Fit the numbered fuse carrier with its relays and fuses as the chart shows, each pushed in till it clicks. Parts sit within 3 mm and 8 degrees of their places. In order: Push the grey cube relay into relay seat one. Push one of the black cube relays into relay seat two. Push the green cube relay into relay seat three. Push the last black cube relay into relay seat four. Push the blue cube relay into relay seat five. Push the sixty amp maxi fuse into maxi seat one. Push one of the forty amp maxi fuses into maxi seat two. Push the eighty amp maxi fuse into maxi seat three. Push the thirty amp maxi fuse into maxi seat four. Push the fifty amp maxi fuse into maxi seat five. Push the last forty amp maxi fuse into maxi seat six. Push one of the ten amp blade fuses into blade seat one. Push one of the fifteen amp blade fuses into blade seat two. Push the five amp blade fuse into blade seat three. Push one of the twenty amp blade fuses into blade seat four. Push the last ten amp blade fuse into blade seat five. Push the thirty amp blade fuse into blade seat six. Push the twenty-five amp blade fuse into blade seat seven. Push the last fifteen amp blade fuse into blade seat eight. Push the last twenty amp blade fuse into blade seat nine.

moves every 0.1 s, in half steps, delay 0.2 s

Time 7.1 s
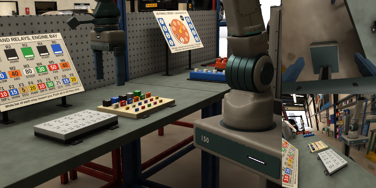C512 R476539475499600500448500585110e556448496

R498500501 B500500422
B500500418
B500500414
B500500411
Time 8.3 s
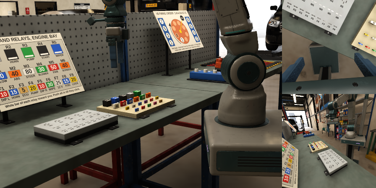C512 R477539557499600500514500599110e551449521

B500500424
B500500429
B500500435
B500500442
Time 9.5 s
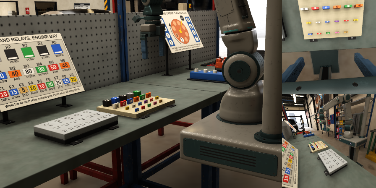C512 R508539604500600500558500581110e558448539

hold
hold
R496500505500492500478 B500500500
R491500512500482500460
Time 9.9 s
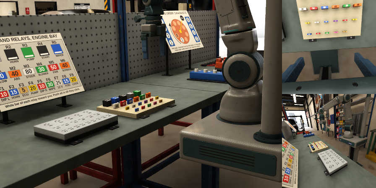C512 R509539604500600500558500581110e558448539

R485500524500472500465
R481500532500464500473
R476500538500460500500
R473502540500460500500
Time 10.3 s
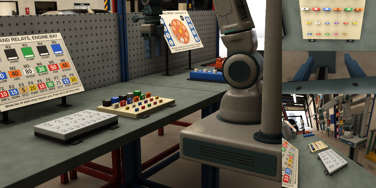C512 R507539607500600500549500587066e556449540

R471506542500462500500
R471510542500462500500
R471520542500460500500
R471528542500460500500
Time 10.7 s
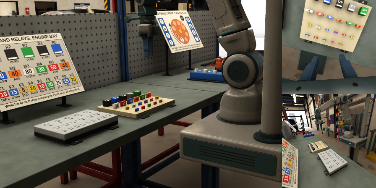C512 R502539614500600500524500597044e550452546

R473538543500460500500
R473544543501460502500
R471550542501462502500
R471554542500462500500
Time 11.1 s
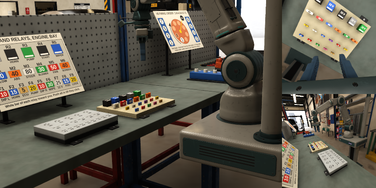C512 R496544623500600500496500600044e543457554

R471558542500460500500
R473562543500460500500
R471562542501460502500
R471560542501462502500
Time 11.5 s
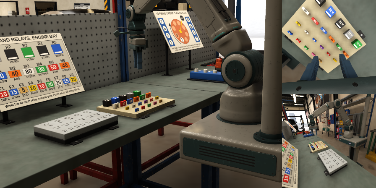C512 R490555631500600500469500595044e536464564

R471560542501460502500
R474558542500460500500
R476554538500460500500
R477548532500462500500
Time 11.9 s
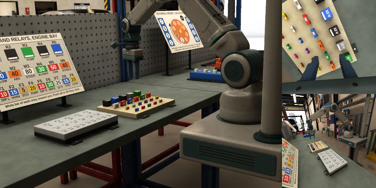C512 R484567640500600500444500583044e531474574

R482540523501468502500
R488532517501474502500
R494522509501484502500
R498516504500492500500
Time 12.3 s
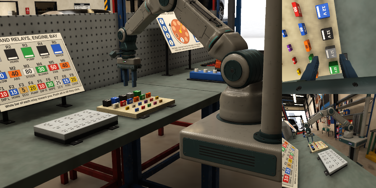C512 R480577646500600500425500566044e528483582

hold
R500502500
hold
hold
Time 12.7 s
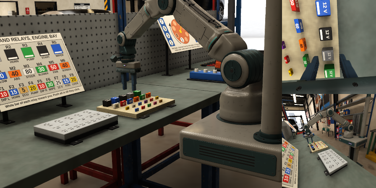C512 R479581647500600500420500560044e527486584

R502506499
R502514496
R502524496
R500530497
R500530500e488512501
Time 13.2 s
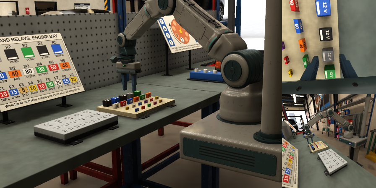C512 R479582647500600500420500560044e527486584

R502528499
R499518498
R500510500
hold
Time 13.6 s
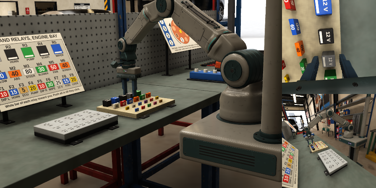C512 R479588647500600500420500560044e525488584

hold
R500500500500500500479
hold
hold
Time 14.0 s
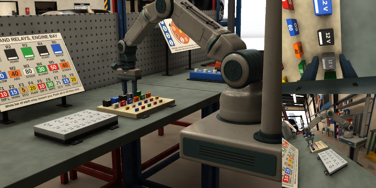C512 R479589647500600500420500560044e525489585

hold
hold
R500500500500500500495
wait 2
R500474500500500500490
R499448498
R494428492
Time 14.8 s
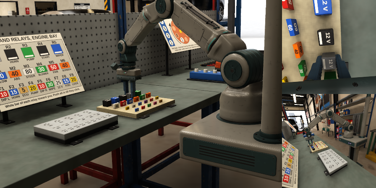C512 R479589647500600500420500560027e525489585

R487428480
R473442458
R459458436
R447476417
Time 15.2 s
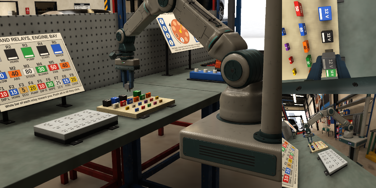C512 R477576644500600500420500560027e527483581

R440488410
R439496406
R438498404
R439500406
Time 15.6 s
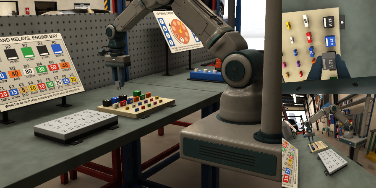C512 R467571628500600500420500560027e525477572

R439500406
R439498406e471496449
R438498404
R438500404
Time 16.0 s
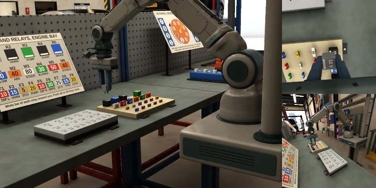C512 R455571608500600500420500560027e520475563

R439502406
R439500406
R436498405
R436498405
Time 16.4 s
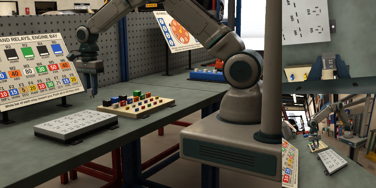C512 R443571589500600500420500560027e514476553

R437500407
R439502406
R439500406
R438502404
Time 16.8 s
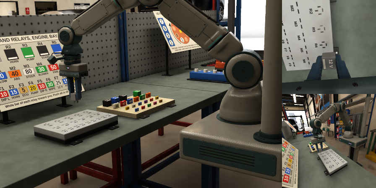C512 R430571570500600500420500560027e508478545

R439502406
R445510414
R453516428
R465524446
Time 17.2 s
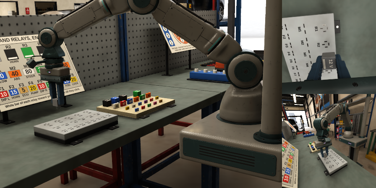C512 R418572551500600500420500560027e502484537

R475528464e478530474
R487526480e486520481
R494522489e493512490
R499512498501500502500e497504500
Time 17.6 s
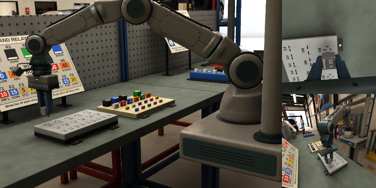C512 R412576541500600499420501560027e496492532

hold
hold
hold
hold
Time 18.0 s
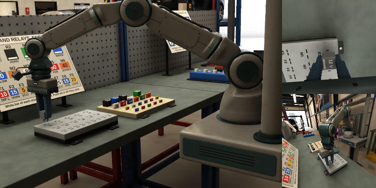C512 R412579540500600500420500560027e495493530

R502506496
R504512495
R504514495
R500510497
R500512500
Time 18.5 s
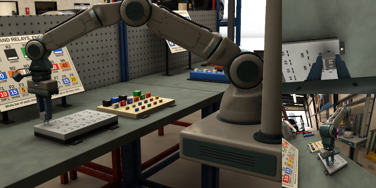C512 R412580539500600500420500560027e495493530

R500514500
R501518502
R500522500
R500526500
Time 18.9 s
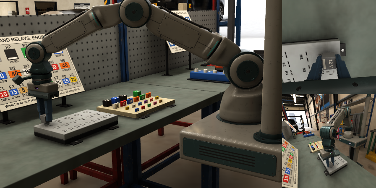C512 R412583539500600500420500560027e495494530

R500528500
R500528500
R499522498
R499508498
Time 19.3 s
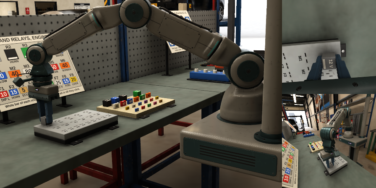C512 R412584539499600500420499560027e494495530

R500500500
R500498500
hold
hold
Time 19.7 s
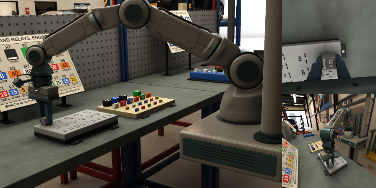C512 R412585539500600500420500560027e494495530

hold
hold
R499496498
hold
hold
R499496498500500500516
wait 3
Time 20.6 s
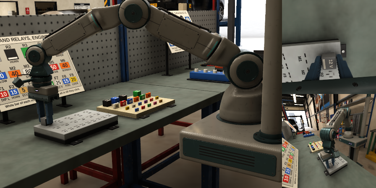C512 R412584539500600500420500560042e494495530

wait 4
R501502502
hold
hold
hold
R500482500
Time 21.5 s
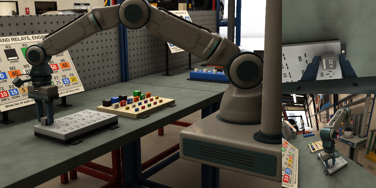C512 R412584539500600500420500560043e494495530

R502466503
R512462519
R523472538
R538480567
R551486587
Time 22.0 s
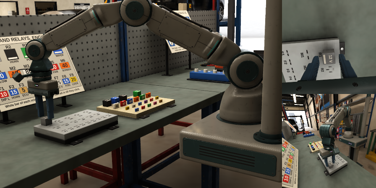C512 R413579540500600500420500560043e496492531

R559492598
R560496600
R560498600
R561498601
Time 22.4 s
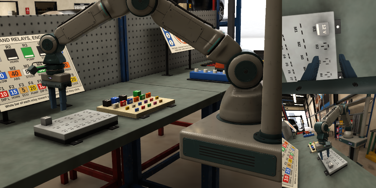C512 R421577556500600500420500560043e501485538

R560500600
R560500600e526486541
R559500601e524490539
R559500601
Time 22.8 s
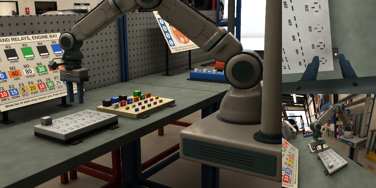C512 R433576576500600500420500560043e508480548

R561502601
R560502600
R555506589
R546512578
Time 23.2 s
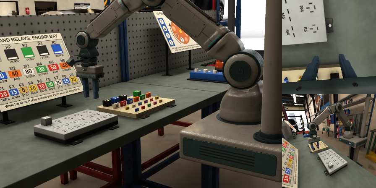C512 R445577597500600500420500560043e513479557

R533520558
R523524540
R511522522
R506518511
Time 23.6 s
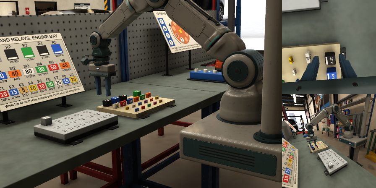C512 R454579613500600500420500560043e517480565

hold
hold
hold
hold
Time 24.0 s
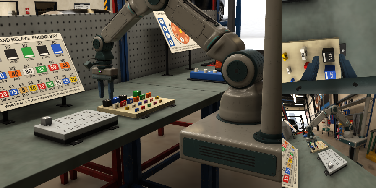C512 R456583616500600500420500560043e516482568

hold
R502516499
R500530497
R500536497
R500526500
R502516499
